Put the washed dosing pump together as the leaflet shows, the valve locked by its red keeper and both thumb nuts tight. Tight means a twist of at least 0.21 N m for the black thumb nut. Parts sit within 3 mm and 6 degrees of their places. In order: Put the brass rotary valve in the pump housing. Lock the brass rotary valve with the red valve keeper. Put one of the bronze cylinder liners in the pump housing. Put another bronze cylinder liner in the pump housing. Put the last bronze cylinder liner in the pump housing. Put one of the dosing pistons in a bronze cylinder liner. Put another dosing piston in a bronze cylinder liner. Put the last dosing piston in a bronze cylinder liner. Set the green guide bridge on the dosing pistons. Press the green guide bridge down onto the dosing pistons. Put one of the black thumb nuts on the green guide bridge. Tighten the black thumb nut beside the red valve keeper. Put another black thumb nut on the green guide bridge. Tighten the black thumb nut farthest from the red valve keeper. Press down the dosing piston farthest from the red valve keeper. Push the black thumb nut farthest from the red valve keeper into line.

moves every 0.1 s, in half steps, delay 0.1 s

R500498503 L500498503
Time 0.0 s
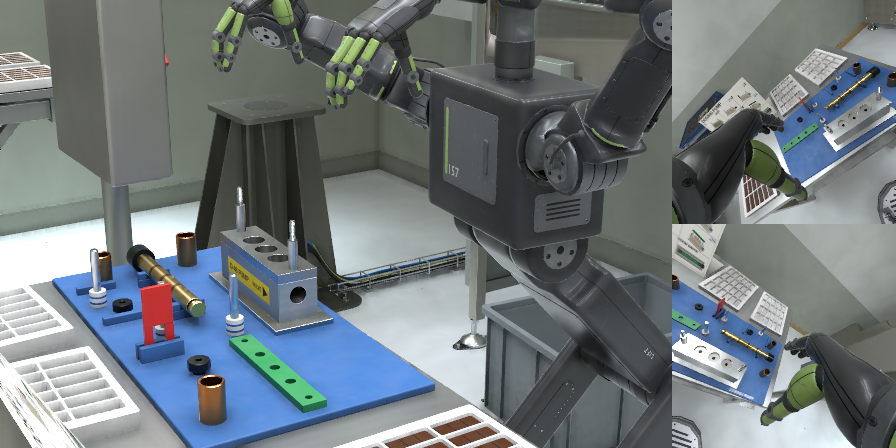C519 R469572652501600500409501459096t515488623i521606624m504606625r487607622l472604602e473565722 L511572592500600499591500541096t515512623i521394624m504394625r487393622l472396602e602543573

B500502500
B501509501
L503498500 B502518502
B504527504
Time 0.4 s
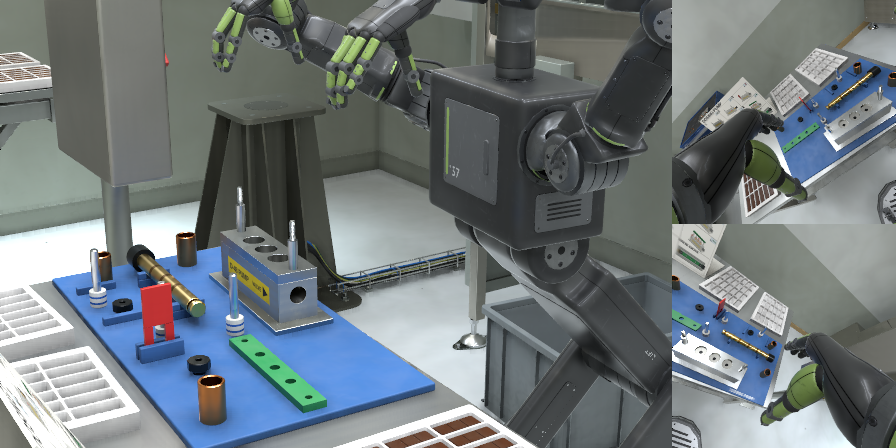C519 R470572651501600499409501459096t515488623i521606624m504606625r487607622l472604602e474565721 L511572591500600499591500541096t515512623i521394624m504394625r487393622l472396602e603543572

B505535505
B505543506
B506549506
R504498501 B507554507
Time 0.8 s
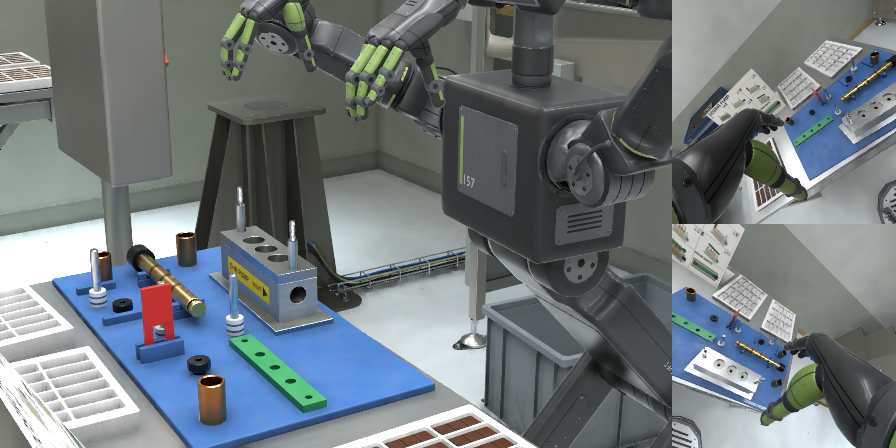C519 R475572632501600500409501458096t515488623i521606624m504606625r487607622l472604602e477565705 L517572573500600499591500542096t515512623i521394624m504394625r487393622l472396602e609543558

B507557507
B507560508
B507561508
B507561508
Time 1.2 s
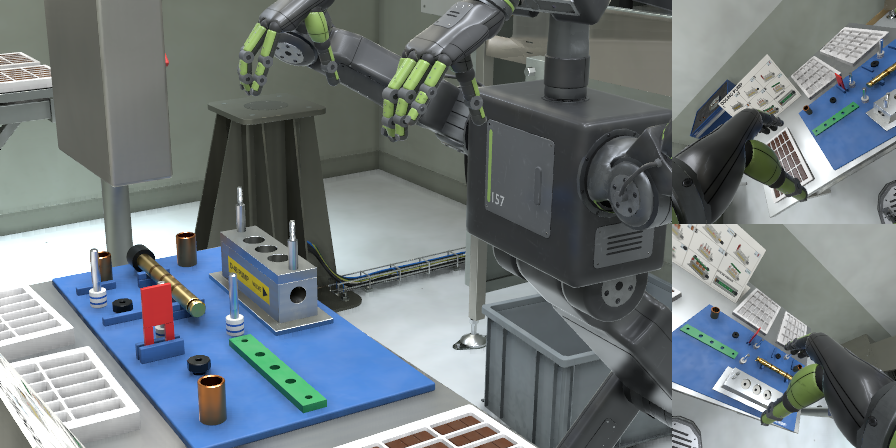C519 R484572605501600500410501455096t515488623i521606624m504606625r487607622l472604602e484565679 L527572547500600499590500544096t515512623i521394624m504394625r487393622l472396602e619543535

L503498503 B507560508
B507557507
B507552507
B506547506
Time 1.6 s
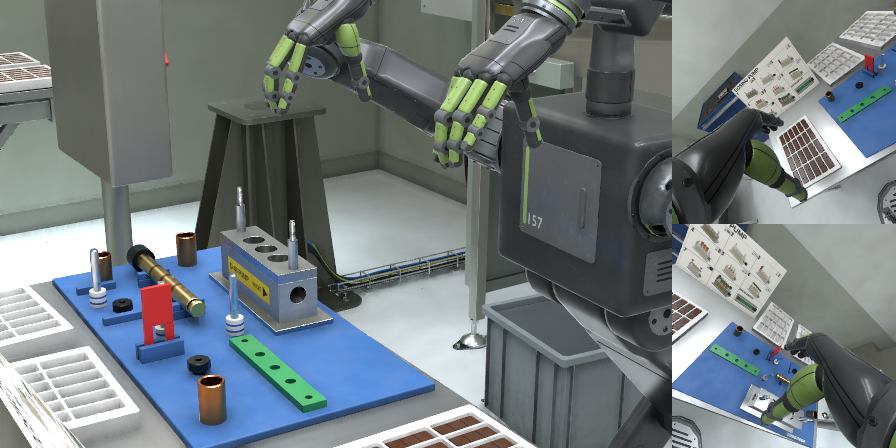C519 R494572578501600500411501453096t515488623i521606624m504606625r487607622l472604602e492565652 L539572521500600500589500546096t515512623i521394624m504394625r487393622l472396602e630543511

B505541505
B504533504
B503525504
B502516502
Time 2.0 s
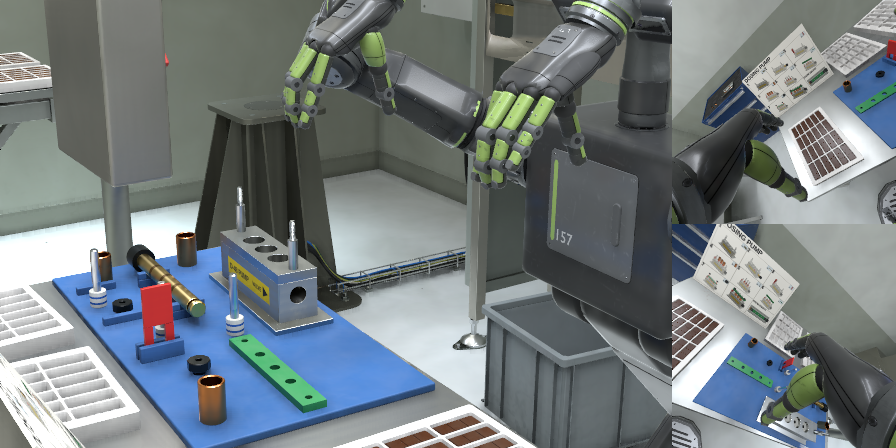C519 R500572561501600500412501452096t515488623i521606624m504606625r487607622l472604602e498565634 L546572504500600500588500548096t515512623i521394624m504394625r487393622l472396602e638543494

B501507501
hold
hold
hold
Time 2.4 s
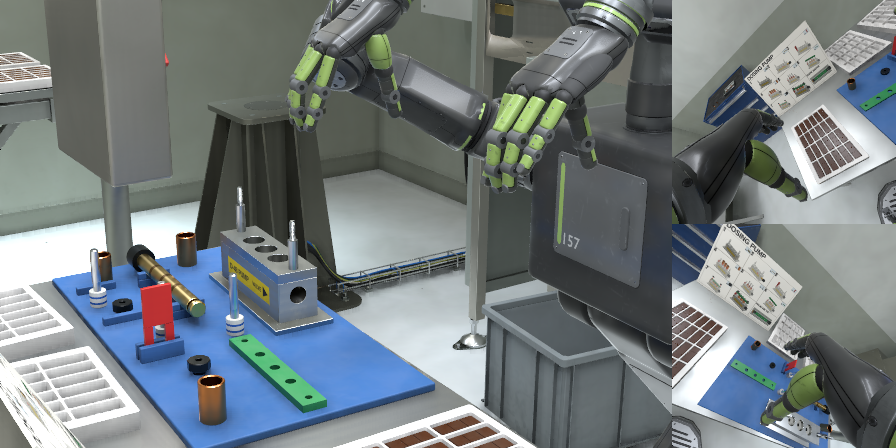C519 R501572559501600500412501452096t515488623i521606624m504606625r487607622l472604602e499565629 L547572502500600499588500548096t515512623i521394624m504394625r487393622l472396602e640542491

hold
hold
hold
hold
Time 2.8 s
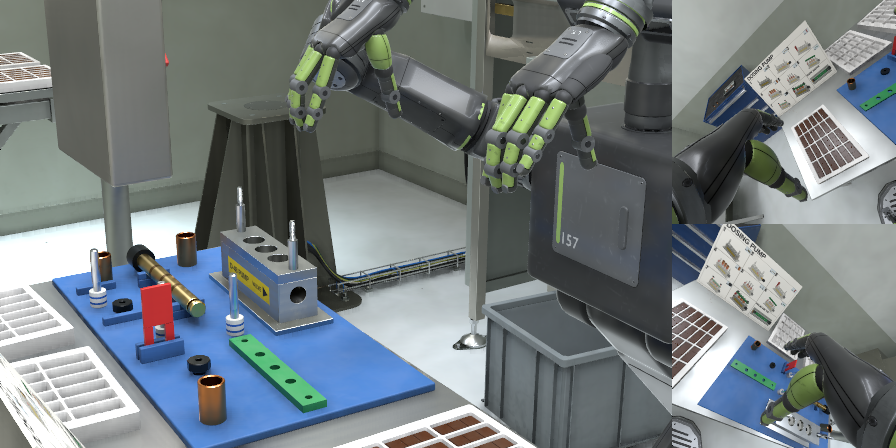C519 R501572558501600500412501452096t515488623i521606624m504606625r487607622l472604602e499565629 L547572502500600499588500548096t515512623i521394624m504394625r487393622l472396602e640543490

hold
E495500
E476498
E446496
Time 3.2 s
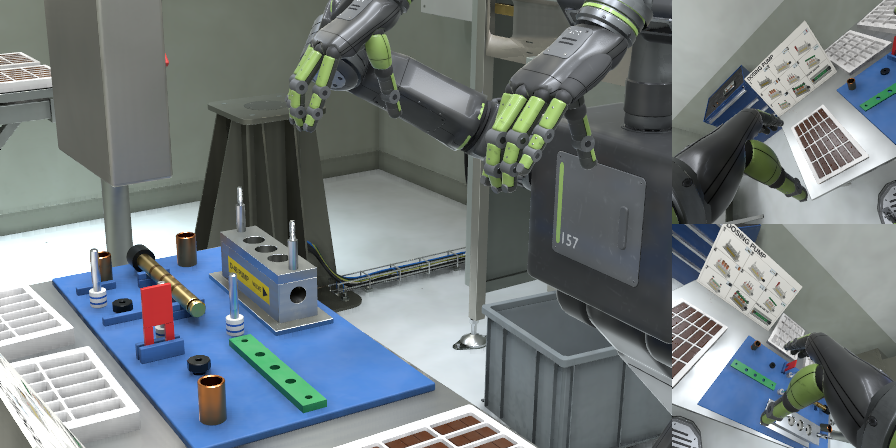C519 R501572558501600500412501452096t515488623i521606624m504606625r487607622l472604602e499565629 L547572502500600499588500548096t515512623i521394624m504394625r487393622l472396602e640543490

E412493
E384490
E367489
E363489
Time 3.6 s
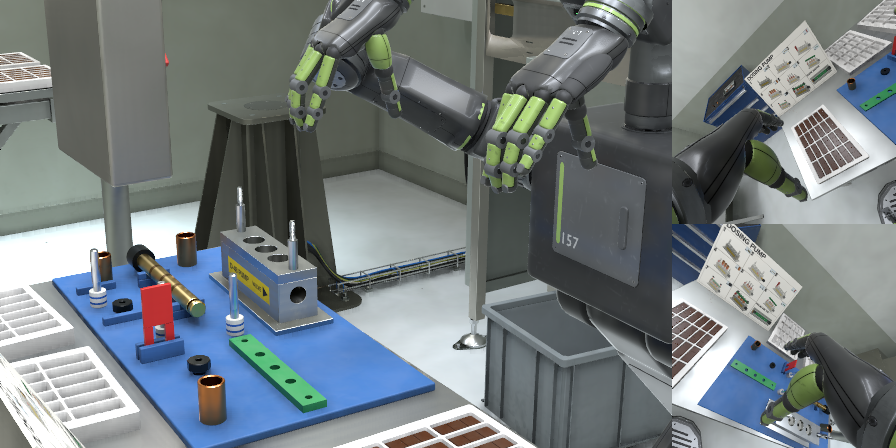C519 R501572558501600500412501452096t515488623i521606624m504606625r487607622l472604602e499565629 L547572502500600499588500548096t515512623i521394624m504394625r487393622l472396602e640543490

E374490
E397492
E431494
hold
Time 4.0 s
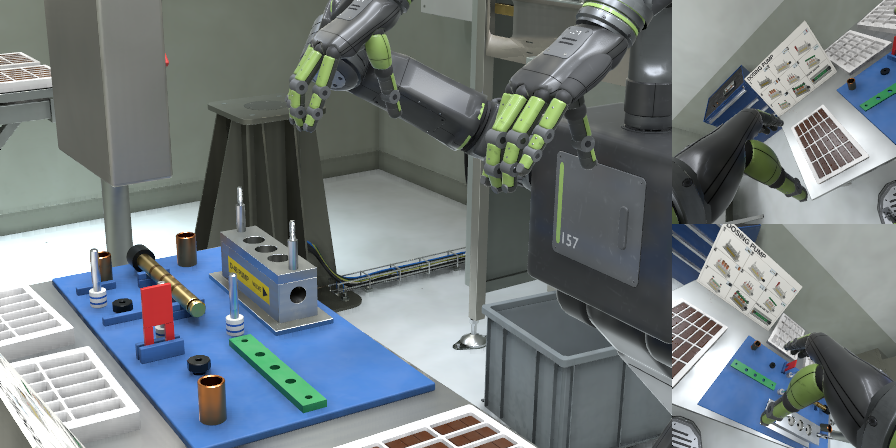C519 R501572558501600500412501452096t515488623i521606624m504606625r487607622l472604602e499565629 L547572502500600499588500548096t515512623i521394624m504394625r487393622l472396602e640543490

hold
hold
hold
hold
hold
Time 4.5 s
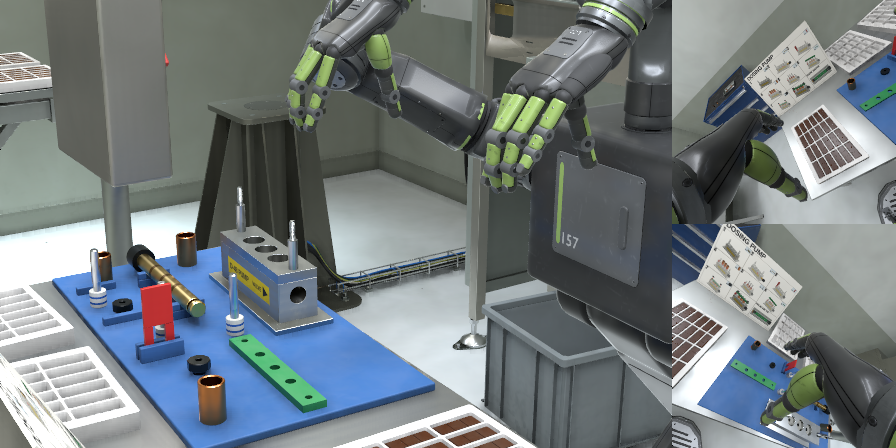C519 R501572558501600500412501452096t515488623i521606624m504606625r487607622l472604602e499565629 L547572502500600499588500548096t515512623i521394624m504394625r487393622l472396602e640543490

R499500504t500501500i500499500m500499500r500499500l500499500
R488512516t500512501i500488501m500488500r500488500l500491505e496504524
R471526531t500511501i500487501l500492504e494508552
R450544550t500515501i500486501m500488500r500489500e498508586
R434558567t500513500i500488500m500488500r500489500l501490504e505510611
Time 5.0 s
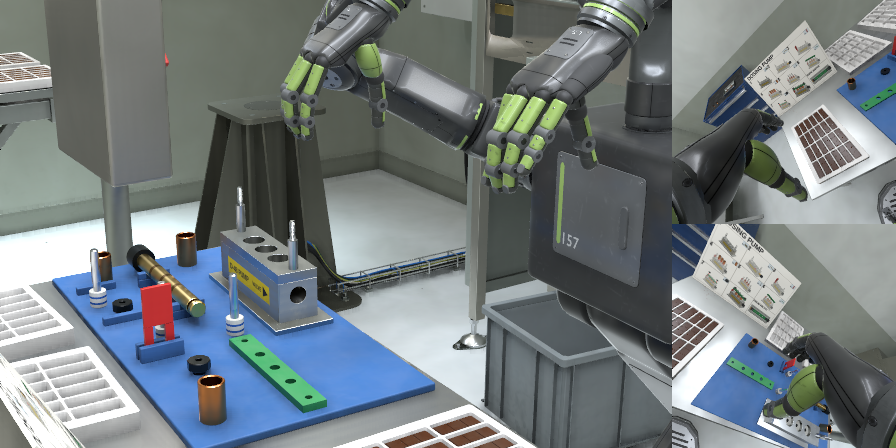C519 R497576562501600500412501452081t515498624i521594625m504596625r488596622l472596607e498566634 L547572502500600500588500548096t515512623i521394624m504394625r487393622l472396602e640543490

R428564575t500512500i500490500m500488500r500488500l500492502e506526609
R429566572t500505500i500499500m500499500r500493500e501548591
R428566569t501521498i500490499m500495499r500495500l500495500e500560579
R428566569t500506500i500496500m500498500e505560574
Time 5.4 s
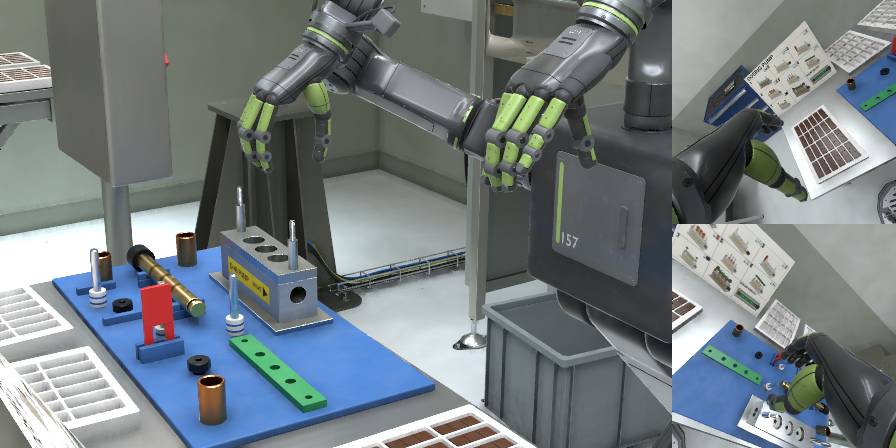C519 R481591578501600499412501452061t515510624i521585626m504587625r488585622l472586609e499572657 L547572502500600499588500548096t515512623i521394624m504394625r487393622l472396602e640543490

R426566569t501521497i500487499m500491499e509562568
R429566570t499491500i500503500m500498500e513560561
R429566570
R430564568t499486501
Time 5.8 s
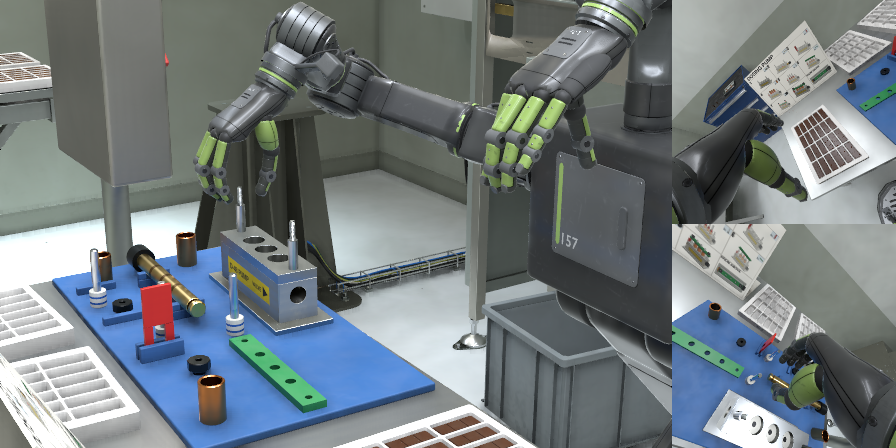C519 R465606593501600500412501452042t515522623i521577625m504581625r488583622l473584609e501586672 L547572502500600499588500548096t515512623i521394624m504394625r487393622l472396602e640543490

R428566569
R428566569
R428566569
R430566566
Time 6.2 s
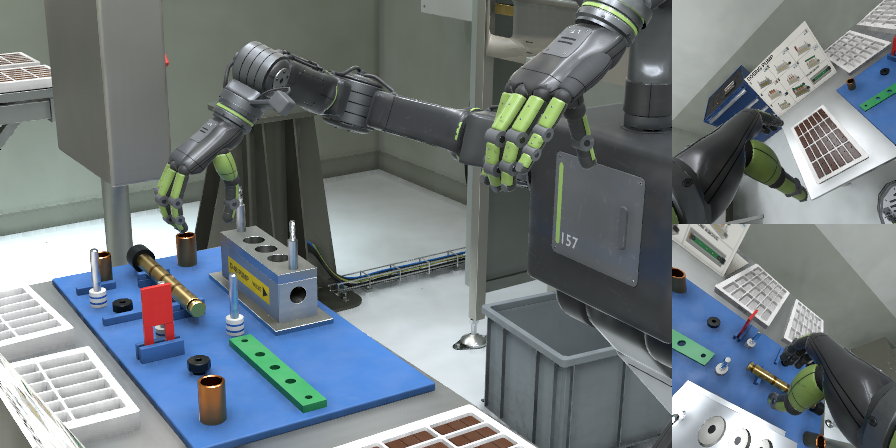C519 R449621609501600500412501452055t515512624i521581625m504582625r488583622l473584609e505595682 L547572502500600499588500548096t515512623i521394624m504394625r487393622l472396602e640543490

R430566566
R433562565e510510512
R451544547e507508509
R470524527e500504500
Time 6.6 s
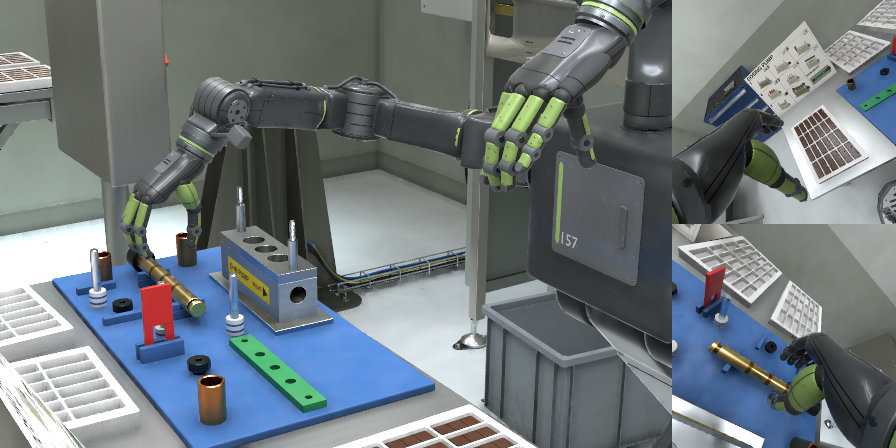C519 R434636624501600500412501452055t515512624i521581625m504582625r488583622l473584609e508600686 L547572502500600499588500548096t515512623i521394624m504394625r487393622l472396602e640543490

R490510509
hold
R504496499
hold
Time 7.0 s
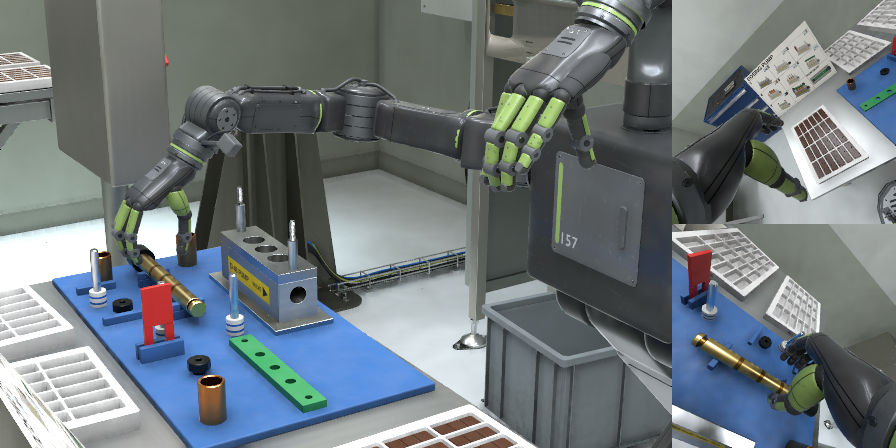C519 R431638626500600500412500452055t515512624i521581625m504582625r488583622l473584609e508600686 L547572502500600499588500548096t515512623i521394624m504394625r487393622l472396602e640543490

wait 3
R503496497
R503494497
hold
hold
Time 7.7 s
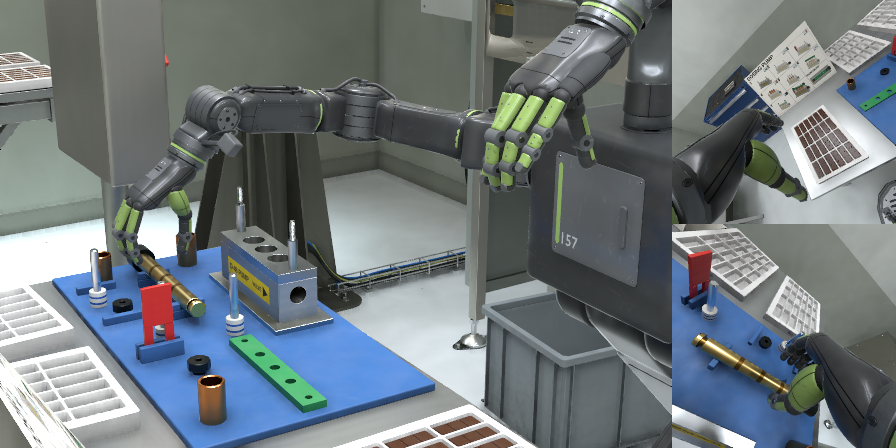C519 R431638626500600500412500452055t515512624i521581625m504582625r488583622l473584609e508600686 L547572502500600499588500548096t515512623i521394624m504394625r487393622l472396602e640543490

hold
R503510503
R504524507
R504534507
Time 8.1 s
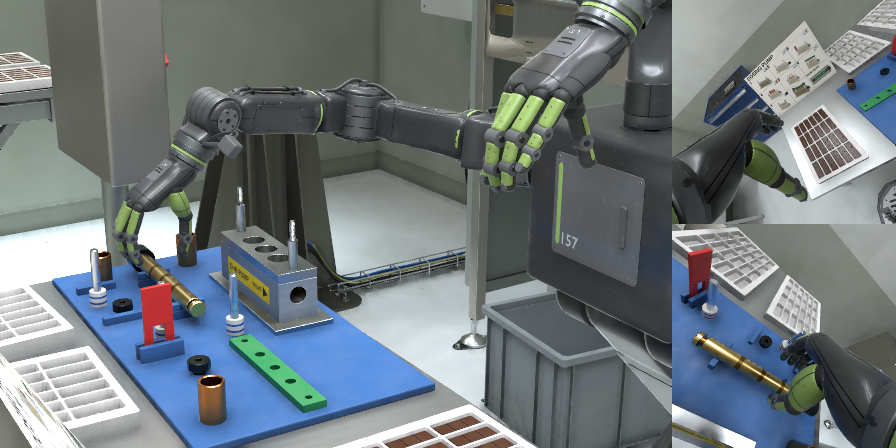C519 R431640626500600500412500452055t515512624i521581625m504582625r488583622l473584609e508600687 L547572502500600499588500548096t515512623i521394624m504394625r487393622l472396602e640543490

R504534505498500501500
R502530501
R502522499
R502512499
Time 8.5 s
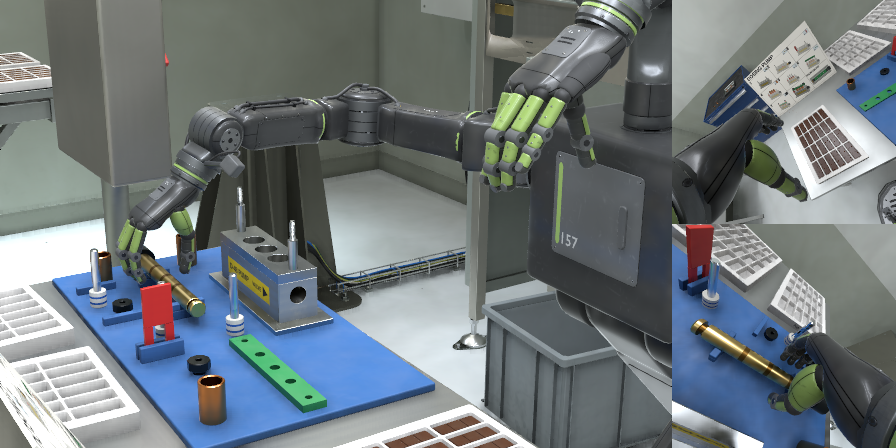C519 R432647627500600499412500452055t515512624i521581625m504582625r488583622l473584609e510602688 L547572502500600499588500548096t515512623i521394624m504394625r487393622l472396602e640543490

R502502499500500500500
hold
hold
Rt500506500i500495500m500496500r500495500l500495500
hold
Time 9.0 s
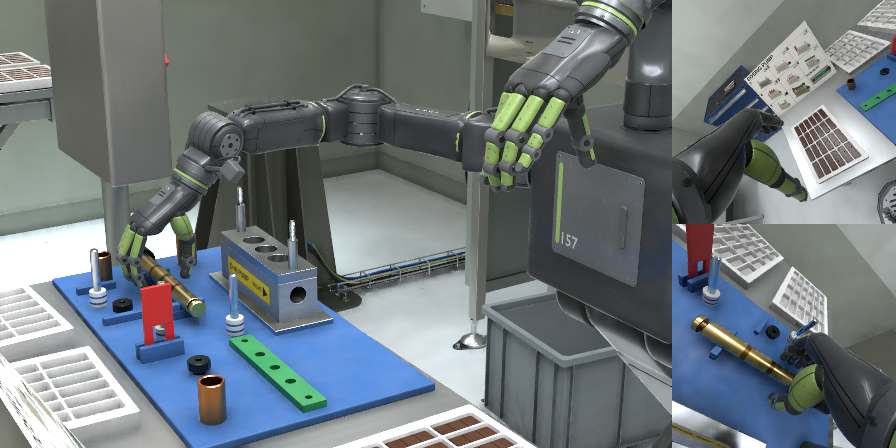C519 R432648627500600500412500452055t515512624i521581625m504582625r488583622l473584609e510603688 L547572502500600499588500548096t515512623i521394624m504394625r487393622l472396602e640543490

Ri500495500m500496500r500495500
Rt500504500i500495500m500496500r500495500l500495500
Rt500504500i500495500m500496500r500495500l500495500
Ri500495500m500496500r500495500l500495500
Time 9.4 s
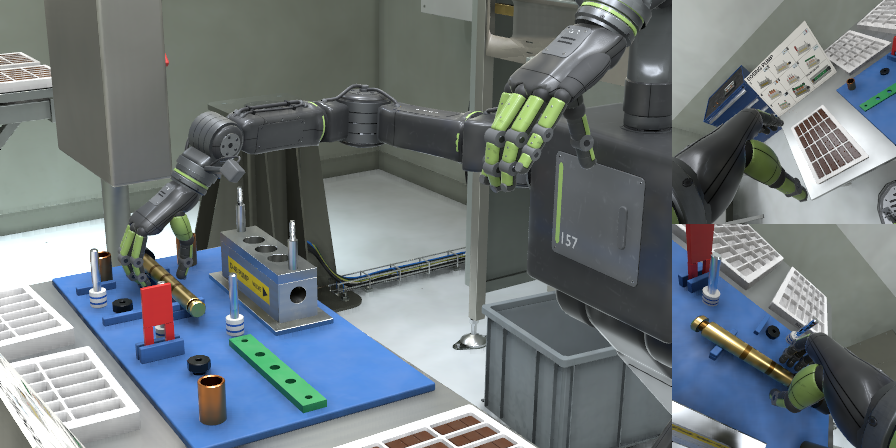C519 R432648627500600500412500452043t515518624i521575625m504576625r488576622l473577609e510603688 L547572502500600499588500548096t515512623i521394624m504394625r487393622l472396602e640543490

Rt500503500i500495500m500496500r500494500l500495500
Rt500503500i500496500m500496500r500495500l500495500
Rt500504500i500496500m500496500r500494500l500495500
Rt500504500i500496500m500496500r500494500l500495500
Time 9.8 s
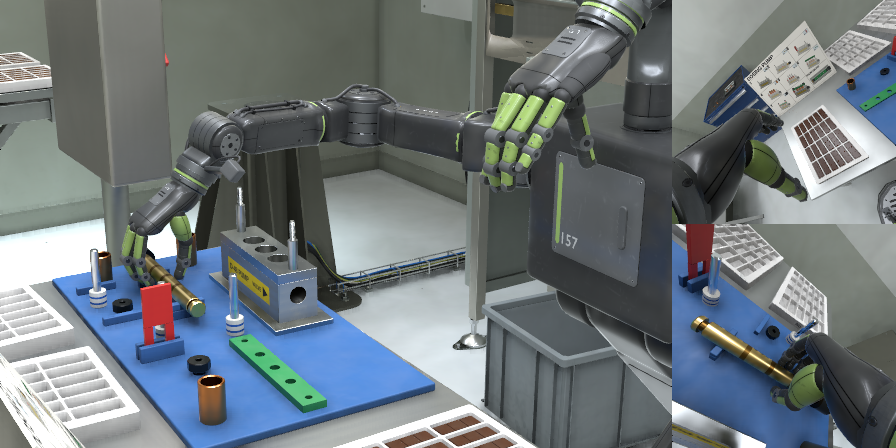C519 R432648627500600499412500452033t515522624i521569625m504571625r488569622l472571609e510603688 L547572502500600499588500548096t515512623i521394624m504394625r487393622l472396602e640543490

Rt500504500i500496500m500496500r500494500l500495500
Rt500504500i500496500m500496500r500494500l500495500
Rt500504500i500495500m500496500r500499499l500495500
Rt500504500i500501500m500496500r500500499l500495500
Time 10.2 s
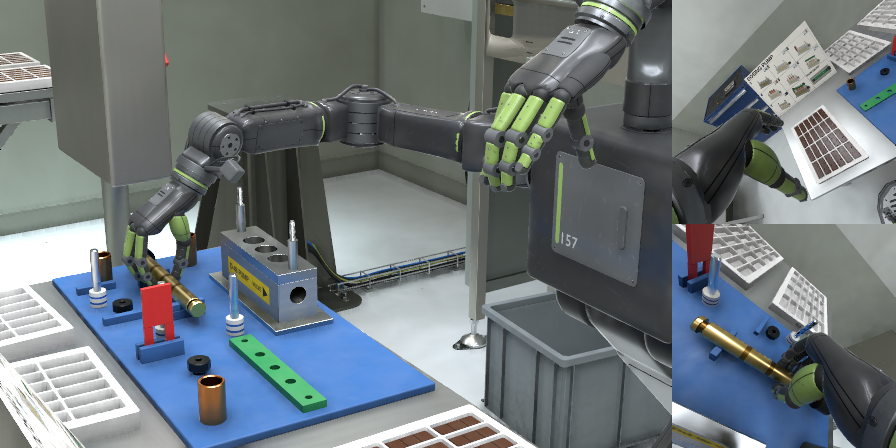C519 R431648627500600499412500452025t515526624i521565625m504567625r488564622l472565609e510603688 L547572502500600499588500548096t515512623i521394624m504394625r487393622l472396602e640543490

Rt500504500i500501500m500496500l500495500
Rt500502500m500501500l500495500
Rt501511497i500491498m500498499r500498500l501500500
Rt502523492i499485496m500494498r500497499
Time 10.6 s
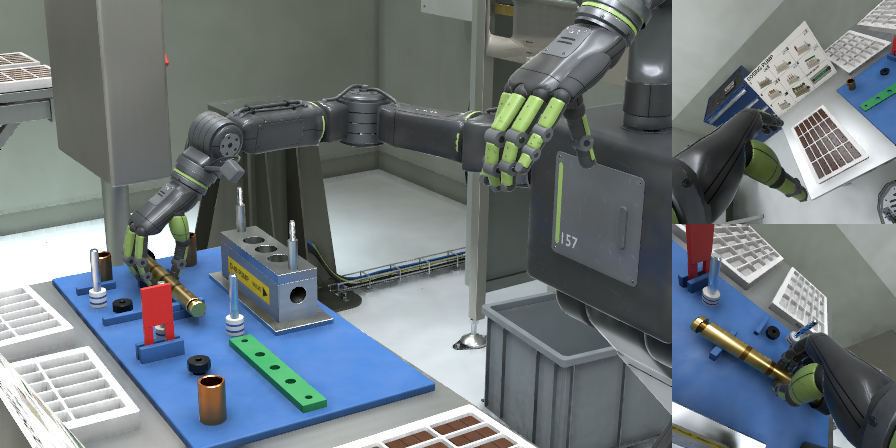C519 R432648627500600499412500452022t515529624i521566626m504566625r487565622l472559609e510603688 L547572502500600499588500548096t515512623i521394624m504394625r487393622l472396602e640543490

Rt504532486i499480493m500490496r500495498l500502500
Rt503530487r500494498l500500499
Rt503530487i499481493m501490496r501495499l500498499
hold
Rl500500501
hold
Rr500494498l500499500
hold
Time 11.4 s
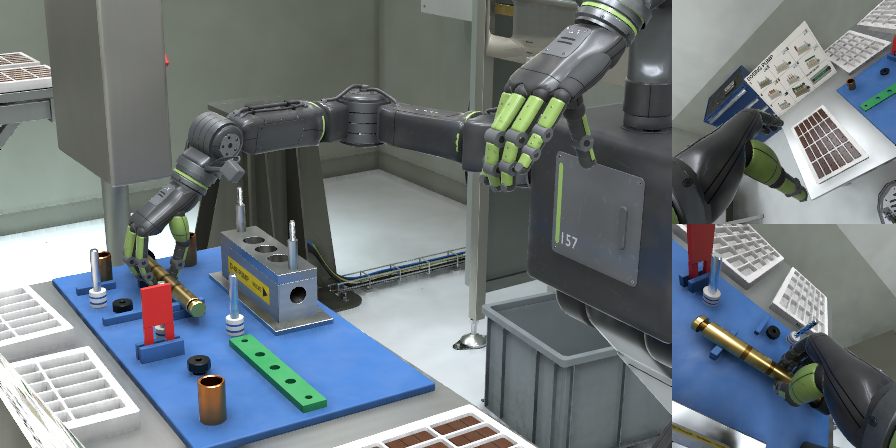C519 R432648627500600500412500452018t515532624i520564625m505564625r488565622l473560609e510603688 L547572502500600499588500548096t515512623i521394624m504394625r487393622l472396602e640543490

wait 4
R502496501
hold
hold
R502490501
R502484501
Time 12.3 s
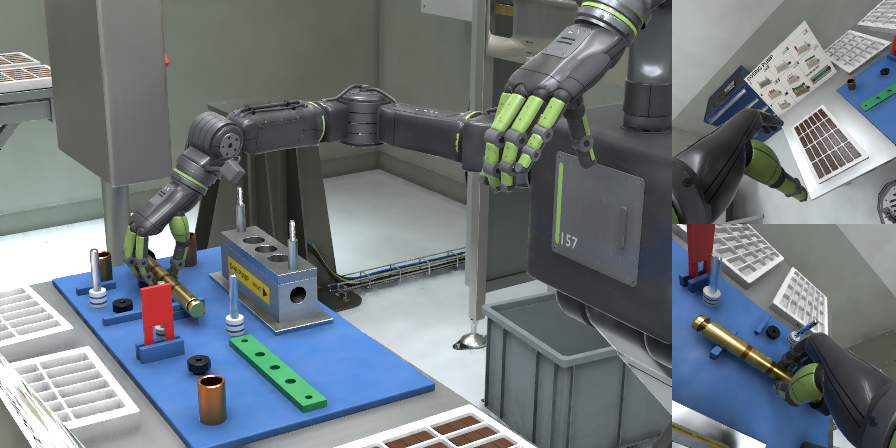C519 R432648627500600500412500452018t515532624i520564625m505564625r487564621l473559609e510603688 L547572502500600499588500548096t515512623i521394624m504394625r487393622l472396602e640543490

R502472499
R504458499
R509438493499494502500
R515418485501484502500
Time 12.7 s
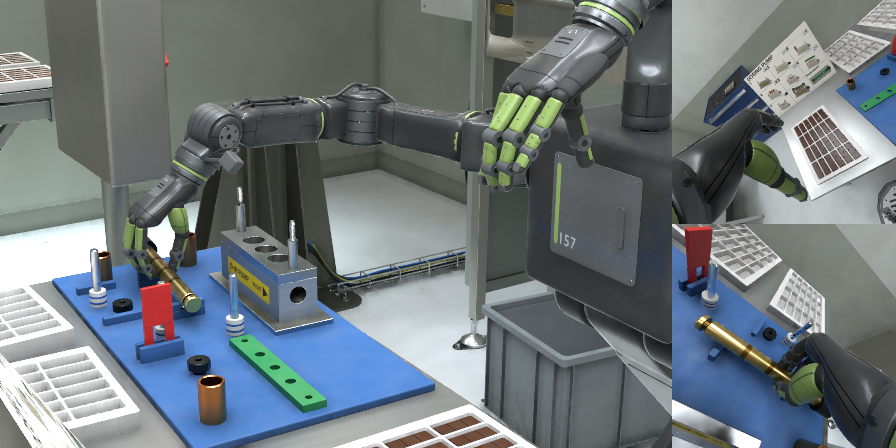C519 R432644628500600500412500452018t516531624i520564625m505564625r487563621l473559609e510602688 L547572502500600499588500548096t515512623i521394624m504394625r487393622l472396602e640543490

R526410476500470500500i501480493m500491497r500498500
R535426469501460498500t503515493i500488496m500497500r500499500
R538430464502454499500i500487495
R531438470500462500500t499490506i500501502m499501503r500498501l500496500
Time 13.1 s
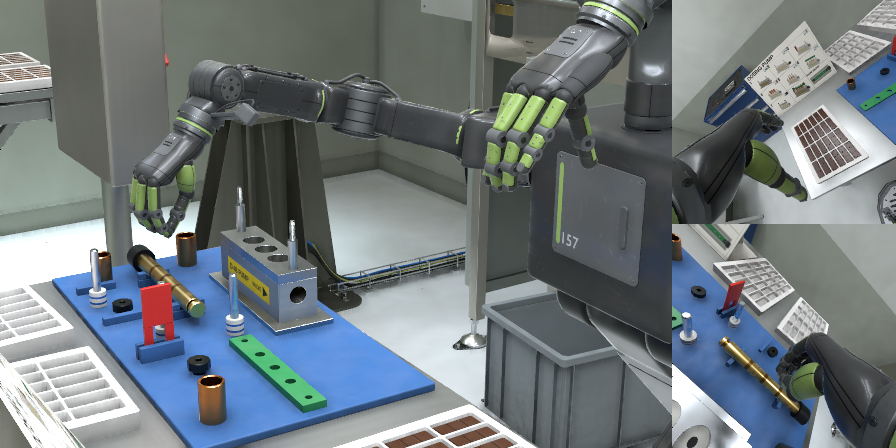C519 R437626622500600500426500432000t516549618i520556624m505555622r488559620l473559609e508599686 L547572502500600499588500548096t515512623i521394624m504394625r487393622l472396602e640543490

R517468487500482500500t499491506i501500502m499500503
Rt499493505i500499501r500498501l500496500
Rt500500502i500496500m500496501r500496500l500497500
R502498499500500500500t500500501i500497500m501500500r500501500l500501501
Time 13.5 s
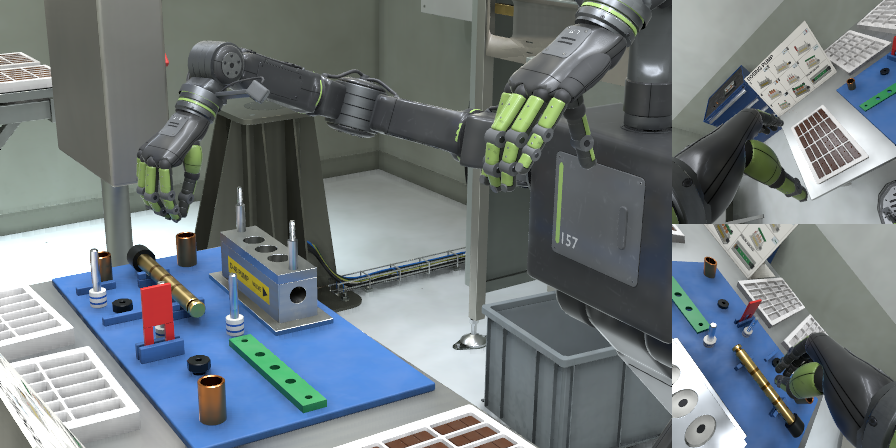C519 R440620619500600500436499423000t515540624i521556625m504556625r488557621l473555609e507597684 L547572502500600499588500548096t515512623i521394624m504394625r487393622l472396602e640543490

R495508506500508500500t500484500i500514500m500515500r500513500l500513501
R487526512500518500500t500471500i500523500m500525500r500521501l500529500
R475554522500534500500
R465574531500548500500i500517500m500515500r500513500l500516499
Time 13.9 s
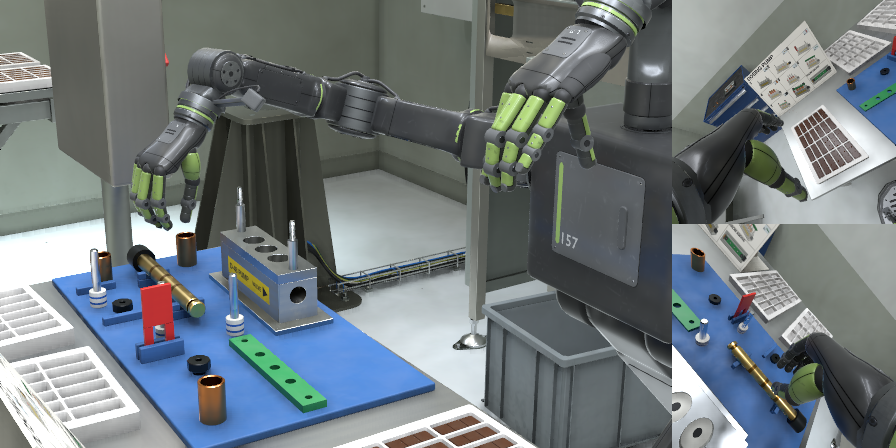C519 R438625621500600500429500430033t515523625i521570626m504572626r488571622l472573610e507598685 L547572502500600499588500548096t515512623i521394624m504394625r487393622l472396602e640543490

R467566530500544500500r500509499l500507499
R479542521500528500500l500503500
R492518509501514502500r500503500
R499504502
